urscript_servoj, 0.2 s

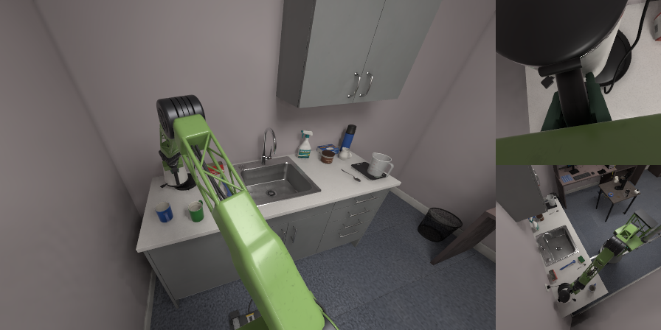R joints -14 53 82 -19 14 28, 1091 245 155, 51 5 -86, 7 -100 -1, 24. Torso joints 816. Base. Camera 23 161 846, 77 -32 -55, -38 -92 0
servoj([-0.2519, 0.9323, 1.4363, -0.3369, 0.2524, 0.4839])
rq_move(197)
set_torso([0.816])
set_base([0.000, 0.000, 0.0000])

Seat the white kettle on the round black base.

servoj([-0.2512, 0.9225, 1.4590, -0.4416, 0.2172, 0.5966])
rq_move(255)
set_base([0.000, 0.000, 0.0002])
